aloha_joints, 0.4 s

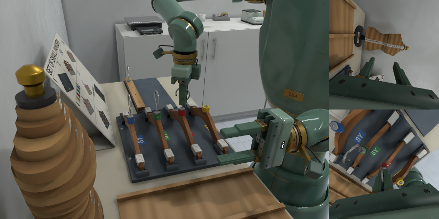R joints 92 48 -104 117 107 -91 152, 406 -200 132, 0 0 -100, -81 -59 0, 3. L joints 38 37 -68 111 -34 -52 15, 540 78 189, 93 -36 0, 0 1 100, 52. Torso joints 354. Base. Camera 869 321 487, -53 -70 -49, -80 60 0
[0.665, 0.641, -1.191, 1.940, -0.600, -0.901, 0.261, 0.47, 1.614, 0.839, -1.810, 2.050, 1.874, -1.592, 2.648, 0.03, 0.354, 0.000, 0.000, 0.000]

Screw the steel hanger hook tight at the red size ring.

[0.666, 0.641, -1.191, 1.939, -0.600, -0.901, 0.260, 0.47, 1.626, 0.838, -1.827, 2.056, 1.856, -1.579, 2.843, 0.00, 0.354, 0.000, 0.000, 0.000]
